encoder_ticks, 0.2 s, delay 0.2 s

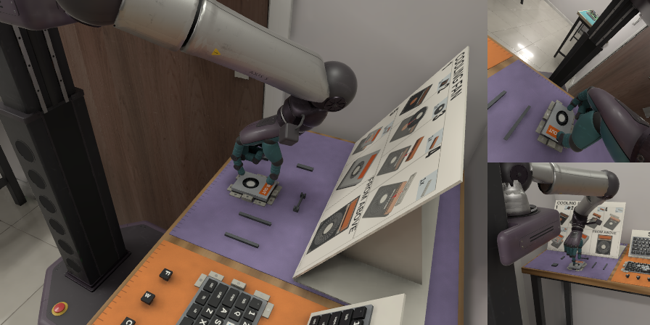R joints 27 101 65 66 -68 93 -146, 488 30 39, 0 0 -100, -100 -5 0, 30, tips 15 16 124, 15 78 125, 6 44 74, -10 40 66, -21 39 60. Torso joints 910. Base. Camera 733 -473 498, -38 70 -61, 87 49 2
2358,3196,2787,2802,1273,3105,385,30,15,16,124,15,78,125,6,44,74,-10,40,66,-21,39,60,910,0,0,2048

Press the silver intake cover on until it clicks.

2438,3117,2825,2981,1305,3128,477,38,15,11,124,15,83,125,6,44,74,-9,40,66,-20,39,60,910,0,0,2048
